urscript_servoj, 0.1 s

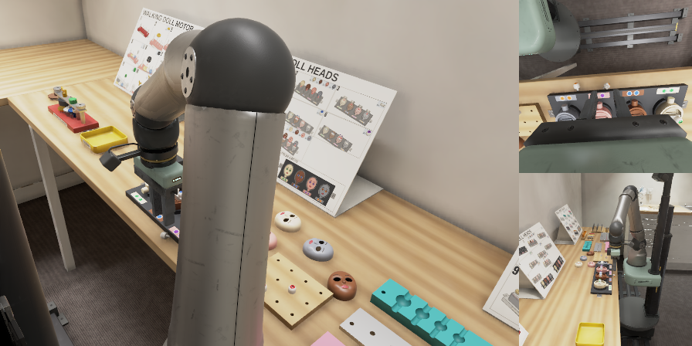R joints -21 14 49 112 -12 59 75, 229 385 62, 0 0 -100, 0 100 0, 29. Torso joints 325. Base. Camera -97 -204 558, 60 61 -52, 73 -68 5
servoj([-0.3735, 0.2481, 0.8474, 1.9501, -0.2117, 1.0380, 1.3148])
rq_move(188)
set_torso([0.325])
set_base([0.000, 0.000, 0.0000])

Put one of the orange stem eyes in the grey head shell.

servoj([-0.3943, 0.2707, 0.8370, 1.9504, -0.2316, 1.0230, 1.3353])
